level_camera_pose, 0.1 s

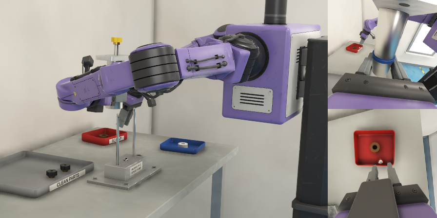R -142 452 2011, -33 93 17, 43 -1 90, 30. L -134 267 1526, 41 17 90, 91 1 -42, 50. Base. Camera 1348, 1 19 98, 100 -3 0
R465613753467593517543499590030 L466567632541517590591501458050 B500500500

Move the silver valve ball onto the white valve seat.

R459616754480597514557500582041 L467566631541516590591501458040
